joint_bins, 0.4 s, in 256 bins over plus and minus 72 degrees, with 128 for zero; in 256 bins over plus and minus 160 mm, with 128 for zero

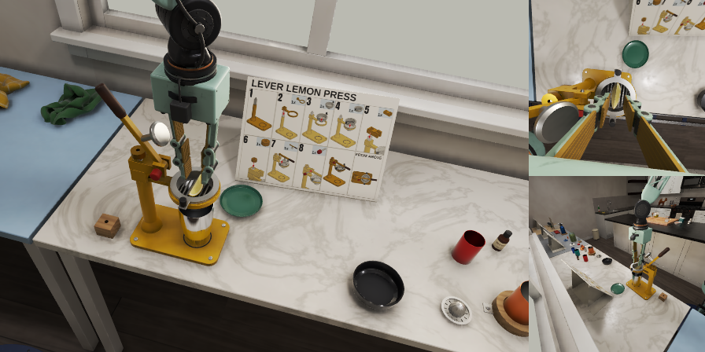R joints 51 36 116 -1 28 -49, 452 -527 253, -1 0 -100, -3 -100 0, 34. Torso joints 255. Base. Camera -138 -768 879, 70 11 -71, 23 -97 8

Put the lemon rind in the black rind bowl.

128 132 129 128 122 129 49 128 128 128 128
